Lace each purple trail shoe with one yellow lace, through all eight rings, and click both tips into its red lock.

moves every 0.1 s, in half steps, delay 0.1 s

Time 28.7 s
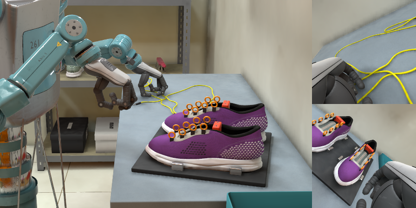C518 R480600556500600500597500474004t518533606i518561608m506543574e409590522 L504637702509598482410500457010t518471606i518436608m506457574e412603732

Li501505500
Li500505500
Lt500499500i500505500
Lt500498500i500505500
Lt500497500i501505500
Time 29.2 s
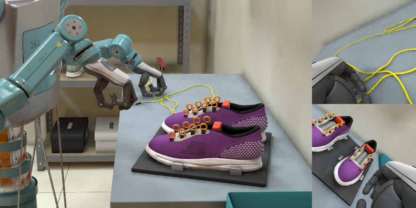C518 R480600556500600500597500474004t518533606i518561608m506543574e409590522 L504637702509598482410500457001t518466606i518443608m506457574e412603732

Lt500497500i501505500
Lt500497500i501505499
Lt500497500i501505499
Lt500497500
Lt500496500i500503499
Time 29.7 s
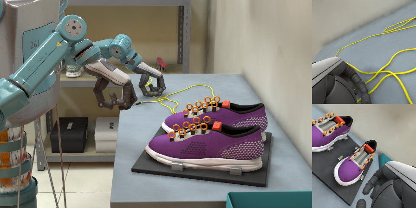C518 R480600556500600500597500474004t518533606i518561608m506543574e409590522 L504637702509598482410500457000t518462606i520449608m506457574e412603732

Lt500499499i500502499
L500502500t500495497i501506496m500500498
Lt501491495i502509494m500500497
Lt501489494i502510493m500500497
Lm500500497
Li502510493m500500497
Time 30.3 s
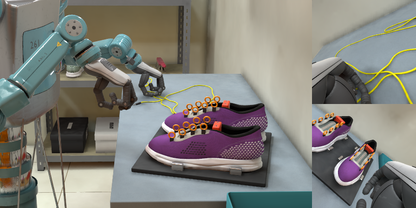C518 R480600556500600500597500474004t518533606i518561608m506543574e409590522 L504637702509598482410500457000t518462606i519450608m507457571e412603732

Lm500500497
Lm500500497
Lm500500497
Lm500500497
Lm500500497
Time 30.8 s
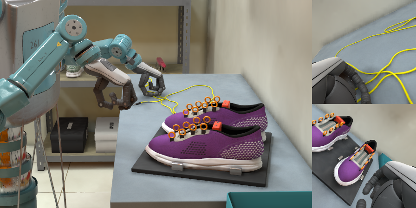C518 R480600556500600500597500474004t518533606i518561608m506543574e409590522 L504637702509598482410500457000t518462606i520450608m507456566e412603732

hold
Lm500499498
hold
L500492500m500499499
L500474500
L502452500500504500500t501491495i502509494
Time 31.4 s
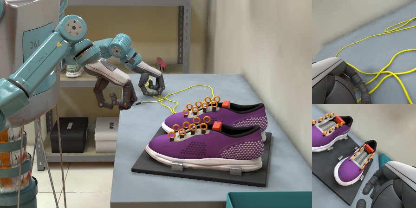C518 R480600556500600500597500474004t518533606i518561608m506543574e409590522 L504636702509598482410500457000t518462607i520450608m507455563e412603732

L502436500500514500500t500494497i501506496
L504430499500522502500t500495498i501505497e531472542
L504426499500526502500t500495497e536466547
L503424497498528500500e535466543
L503424497498528500500
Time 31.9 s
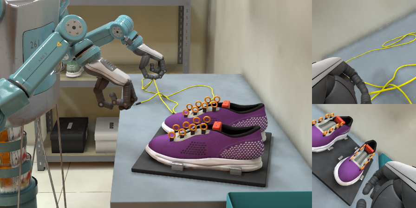C518 R480600556500600500597500474004t518533606i518561608m506543574e409590522 L505619702505598481404500472000t518462607i519450608m507455563e419598740

L503424497500528500500
L506424499500530500500
L504424499500530500500
L504424499500528500500
L503426497498528500500
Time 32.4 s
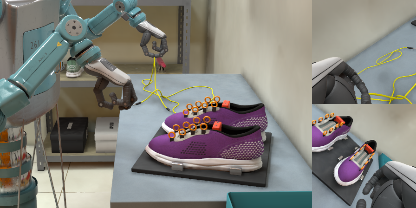C518 R480600556500600500597500474004t518533606i518561608m506543574e409591522 L505599701500598480400500498000t518462607i519450608m507455563e429589748

L503426497498528500500
L503424497500530500500
L503424497500530500500
L504428499500526502500
L504434499499524502500
